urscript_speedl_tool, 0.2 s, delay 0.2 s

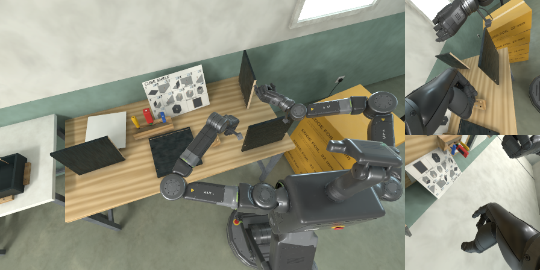R 303 814 773, -12 0 99, -99 0 -12, 46, tips 15 6 125, 16 90 126, 6 43 89, -10 38 76, -20 37 63. L 127 911 554, 0 100 0, -64 0 -77, 0, tips 21 -44 80, 17 -48 125, 6 -44 74, -10 -40 67, -22 -39 59. Base. Camera 2033, -1 86 51, 100 2 0

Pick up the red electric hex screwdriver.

speedl(in_tool([0.000, 0.000, 0.000, 0.00, 0.00, 0.00]), a=5) # right
rq_move(0) # right
set_thumb([0.000, 0.000, 0.000]) # right
set_index([0.000, 0.000, 0.000]) # right
set_middle([0.000, 0.035, 0.001]) # right
set_ring([0.004, 0.050, -0.003]) # right
set_little([-0.015, 0.123, -0.017]) # right
speedl(in_tool([0.000, 0.000, 0.000, 0.00, 0.00, 0.00]), a=5) # left
rq_move(255) # left
set_thumb([0.000, 0.000, 0.000]) # left
set_index([0.000, 0.000, 0.000]) # left
set_middle([0.000, 0.000, 0.000]) # left
set_ring([0.000, 0.000, 0.000]) # left
set_little([0.000, 0.000, 0.000]) # left
set_base([0.000, 0.000, 0.00])
